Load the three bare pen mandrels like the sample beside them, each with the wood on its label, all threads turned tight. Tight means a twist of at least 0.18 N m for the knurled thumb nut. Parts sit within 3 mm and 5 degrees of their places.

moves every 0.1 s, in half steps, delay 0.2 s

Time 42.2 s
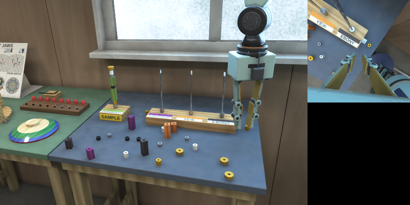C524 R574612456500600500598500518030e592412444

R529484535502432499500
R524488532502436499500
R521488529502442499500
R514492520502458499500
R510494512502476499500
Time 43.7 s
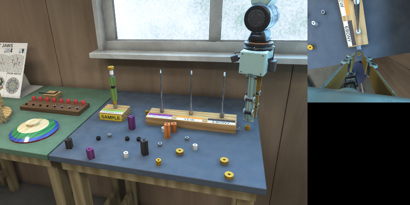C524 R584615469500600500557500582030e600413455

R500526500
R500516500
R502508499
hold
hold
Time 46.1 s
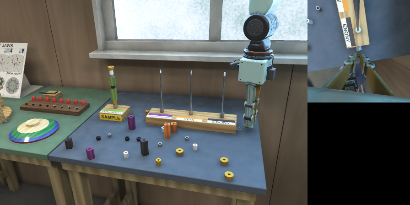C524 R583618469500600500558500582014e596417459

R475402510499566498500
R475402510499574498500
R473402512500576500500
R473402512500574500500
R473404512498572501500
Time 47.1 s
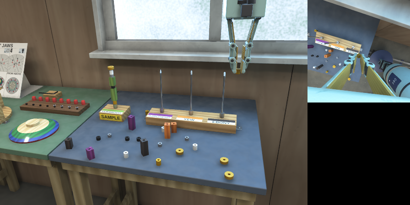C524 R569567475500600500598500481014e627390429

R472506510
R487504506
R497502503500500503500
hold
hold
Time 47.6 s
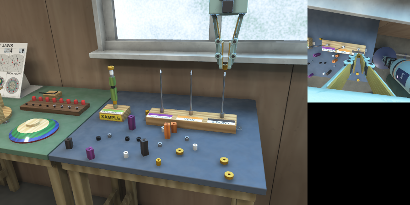C524 R560566479501600500596499471014e622393432

hold
hold
R500504500
R500510500
R500510500
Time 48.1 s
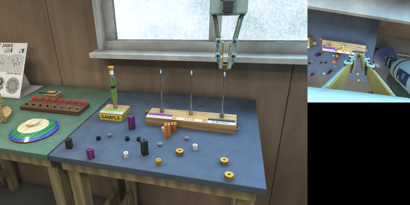C524 R560566479500600500596500471014e622393432

R500508500
R500508500
R500508500
R500508500
R500508500
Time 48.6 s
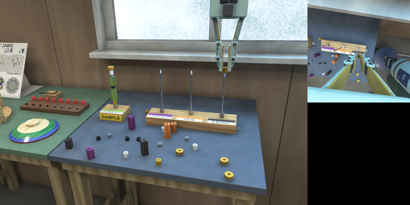C524 R560569479500600500596500471014e621394433

R500508500
hold
hold
hold
R500518500
R500540500
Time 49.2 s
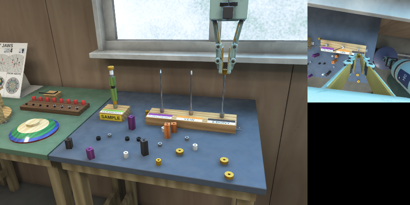C524 R560570479500600500596500471014e620394434

R498562501
R500574500
R501584502
R503584500
R503580500
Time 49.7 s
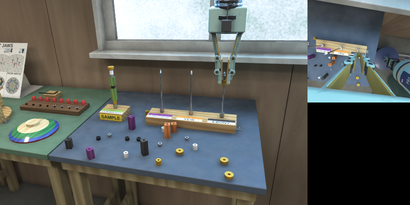C524 R560583479501600500596499471014e611400440

R500576500
R500562500
R501546502
R503530500
R502520499501500502515
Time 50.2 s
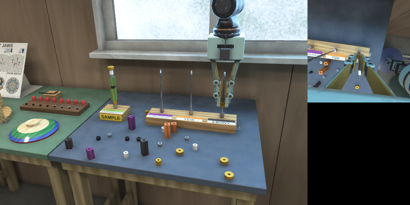C524 R560604479501600500596499471014e598412450

R500510500
hold
hold
hold
hold
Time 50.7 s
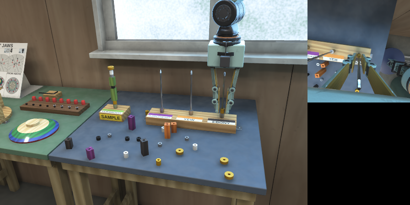C524 R560609479500600500596500471029e595415453

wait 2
R495498478
R484496456500500500504
R463492437
R443492431499496498500
R421492438499486498500
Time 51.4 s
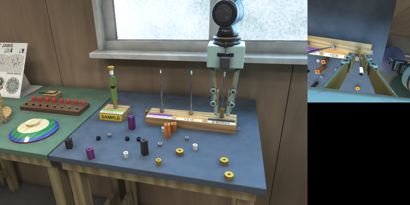C524 R558608472500600500596500471030e593414450

R406494453498476501500
R399496456497472503500
R398496458497472503500
R396496459497470503500
R396496459497470503500
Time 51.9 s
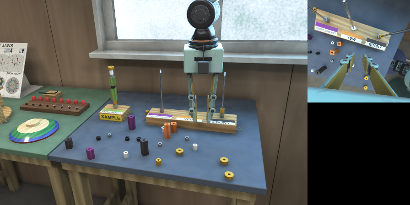C524 R534606457501600501599499488034e582416435

R398496458497472503500
R399496459498472504500
R399496459498470504500
R403496461498472504500
R418498467498474504500
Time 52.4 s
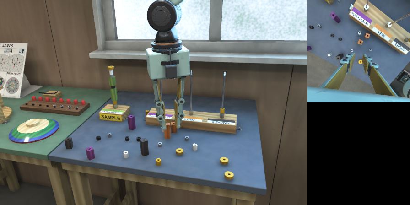C524 R506605446502600501599498516034e570423426

R433498472498478504500
R453498481499486506500
R470498489499492506500
R486498496498496504500
hold
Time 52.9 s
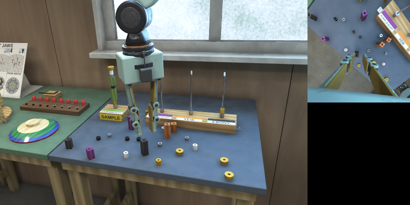C524 R488604438502600501594498535034e561430419

hold
hold
R500518500498494501500
R500534500500490500500
R500544500
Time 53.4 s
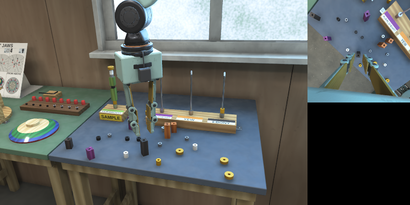C524 R487604438500600500593500537034e561430419

R500540500
R500532500
R500522500500500503480
R500510500
hold
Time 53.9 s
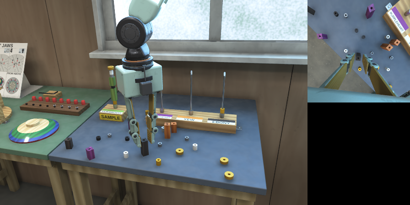C524 R487615438501600500591499540034e556436420

R500500500500500500500
R500500500
hold
R500500500500500500492
R500500500
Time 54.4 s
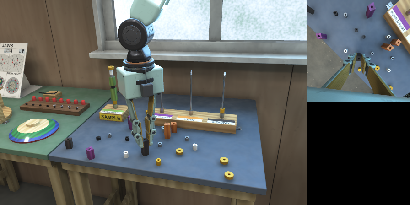C524 R487616438500600500591500541019e556437421

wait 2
R501480502
R509458505
R534442519500506500500
R555440532500512500500
R569436539499516498500
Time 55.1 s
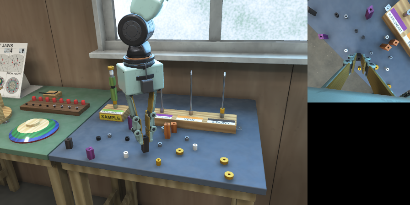C524 R488611438500600500591500541019e558433420

R574438543499520496500
R575442544501524494500
R575442544501524494500
R578440544499524496500
R575440544499524496500
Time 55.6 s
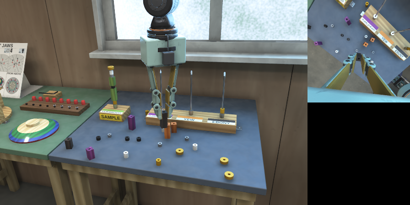C524 R506594449498600500597502524019e577417425

R575440544501524494500
R575442544501524494500
R575442544501524494500
R578440544501524494500
R577440546502524496500
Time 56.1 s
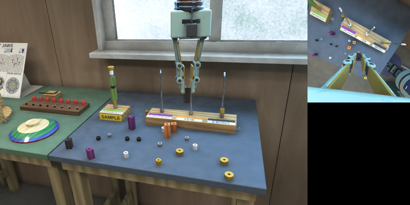C524 R526578461498600500600502502019e597403428

R577442546502524496500
R573444544499522496500
R571448542501520494500
R565470537501514494500
R554492531501510494500
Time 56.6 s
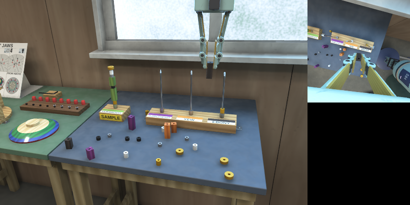C524 R547561473498600500598502479019e619393428

R536506525
R524508514
R511508507
R503504503502500499500
hold
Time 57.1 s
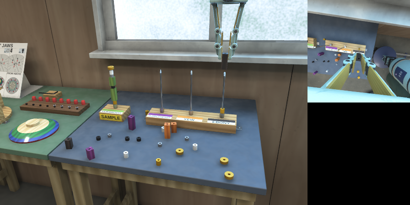C524 R560558480500600499596500471019e627390429

hold
R499510498
R502520499
R500522500
R500524500
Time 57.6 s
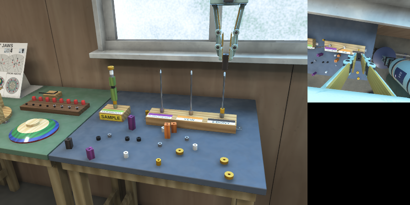C524 R561559481500600500596500471019e626391430

R500540500
R500560500
R500576500
R500584500
R501584502
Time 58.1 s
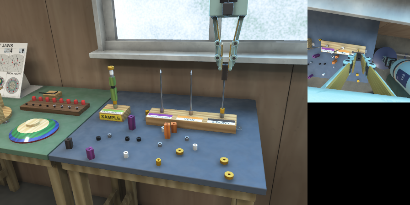C524 R561570481501600499596499471019e620394435

R500580500
R502566499
R502550499
R502534499
R500522500501500502514
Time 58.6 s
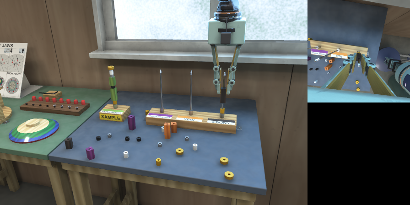C524 R560592481501600499596499471019e606404445

R500510500
hold
hold
hold
hold
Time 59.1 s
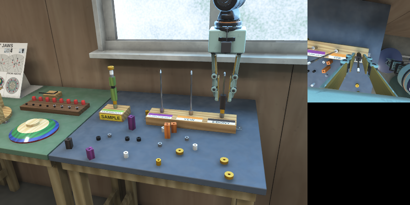C524 R561597481500600500596500471033e603407448

R495498481
R487496459
R476494437
R464496426500500500496
R439502439
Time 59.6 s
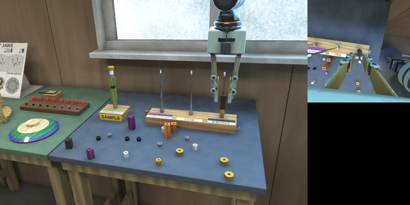C524 R559597474500600500596500471033e602407445

R415508464
R402514485
R400516492
R398516496
R397516494
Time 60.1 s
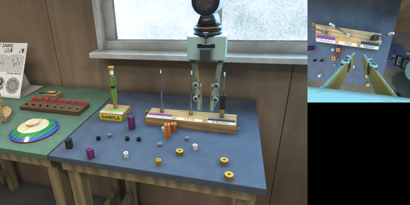C524 R538598463501600501596499471029e591410435

R397516494
R398516496
R398516496
R398516496
R399516497
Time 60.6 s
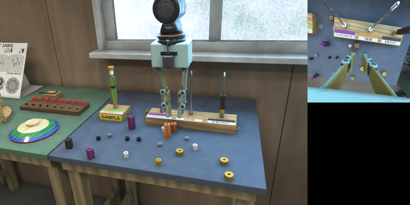C524 R511603461502600500596498471029e575421434

R407514497
R419512497
R436510498
R456508500
R472506500
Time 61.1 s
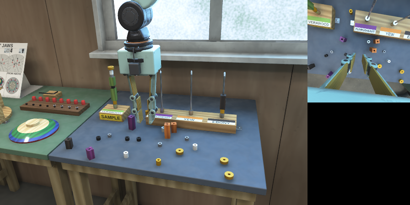C524 R486606460502600500596498471029e561434432

R486502501
hold
hold
hold
hold
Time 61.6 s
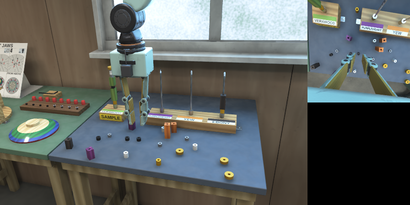C524 R481607459500600500596500471029e558438432

R500514500
R500530500
R498548501
R500556500
R500552500
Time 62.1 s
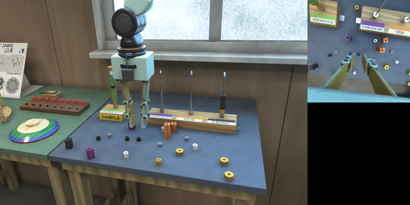C524 R481612459500600500596500471029e557439433

R500540500
R500524500
R500516500500500500480
R500510500
R500506500
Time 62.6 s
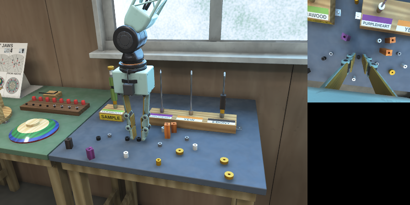C524 R481623460500600500596500471029e551447434

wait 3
R500500500500500500494
hold
hold
R503480500
R510458502
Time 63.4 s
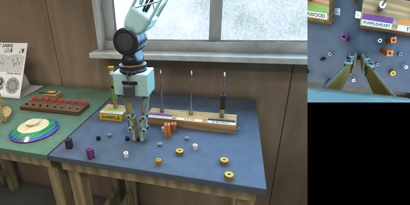C524 R481624460500600500596500471015e551448435

R533442509
R558438517
R576438520
R582438521499500498500
R582440523
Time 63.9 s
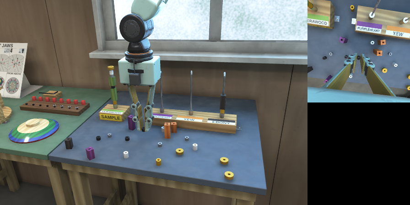C524 R488613461499600501596501471015e559437434

R583440522
R582442521
R583440522
R582440523
R583440522
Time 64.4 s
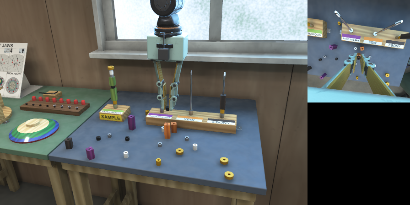C524 R510596467497600500596503471015e579419436

R583440522
R583440522
R582440523
R582442523
R580444522
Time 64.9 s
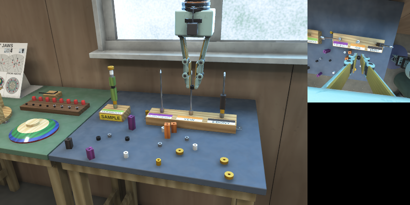C524 R533579473498600500596502471015e600404435

R576448520
R569470518
R558492517
R541508512
R525508508
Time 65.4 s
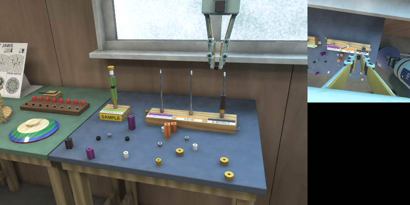C524 R555565479498600500596502471015e620393432

R511506504
hold
hold
R499510498
R499520498
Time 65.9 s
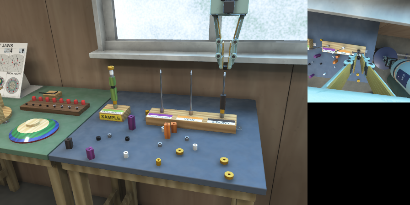C524 R561567481500600500596500471015e622393433

R500522500
R500520500
R500532500
R500548500
R501562502
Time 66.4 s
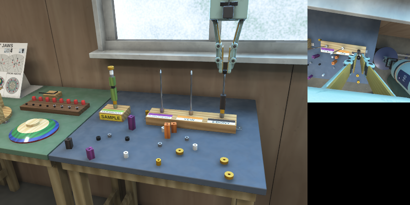C524 R561571481500600500596500471015e620395435

R501566502
R500560500
R502546499
R502528499
R500518500500500500515
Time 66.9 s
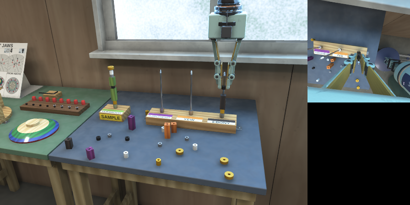C524 R561587481501600500596499471015e609402443

hold
R500504500
hold
hold
hold
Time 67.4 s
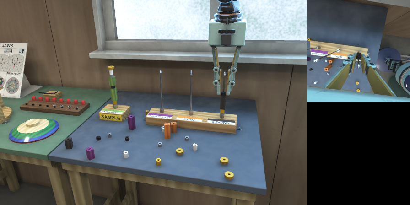C524 R561591481500600500596500471027e607404445

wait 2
R495498481
R485494460
R464494444
R444498442500500500504
R420504457500496500500
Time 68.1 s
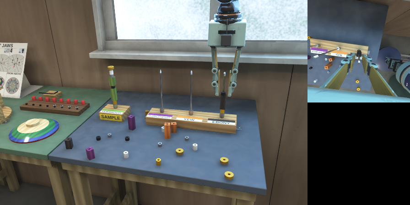C524 R559591477500600500596500471030e606404443

R406510477498494501500
R396514487497494503500
R395514489497494503500
R397514489498494501500
R397514492500492503500
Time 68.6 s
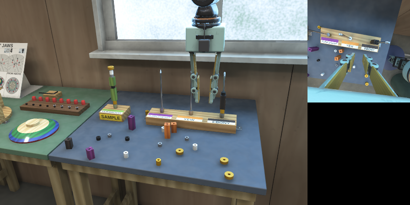C524 R537592467501600501597499474034e593409436

R396514490499492506500
R397512489499494506500
R396514490499494506500
R396514487499492506500
R397514489499492506500
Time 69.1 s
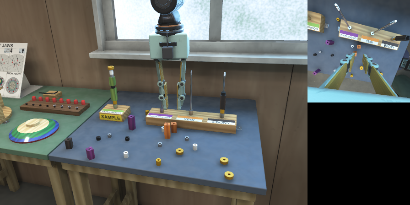C524 R509596463502600500598498480034e576420433

R397514489501494504500
R396514490501494504500
R396514490499494506500
R396514490499492506500
R396514490501492504500
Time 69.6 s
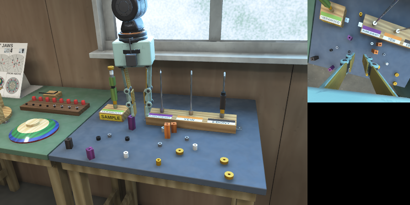C524 R481599460502600500599498487034e561434431

R395514489501494504500
R396514490499494506500
R397514492499492506500
R397516492499492506500
R399516490502494506500
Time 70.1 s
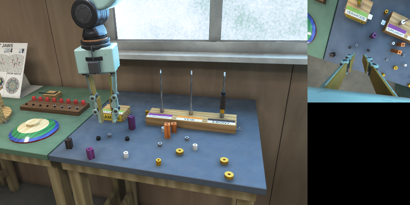C524 R452603456502600500600498493034e545453429

R404514491502494506500
R417512491499494506500
R432512496499496506500
R455508499
R470504499501498504500
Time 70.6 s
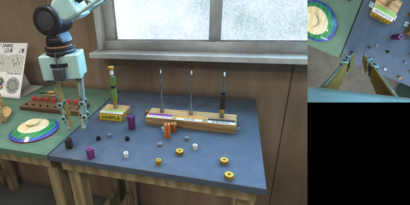C524 R426606453502600500600498500034e531479427

R486502501
hold
hold
hold
R498520501500502503500
